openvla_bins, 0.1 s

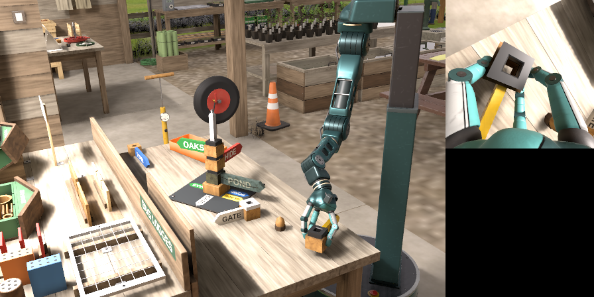R 287 283 1490, -35 92 -19, -81 -19 56, 46, tips 0 -60 155, 15 8 154, -15 9 154. Base. Camera 892, -5 -93 -38

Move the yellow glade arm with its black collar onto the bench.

130 134 129 128 128 128 54 128 128 128 128 128 128 128 128 128 128 128 128
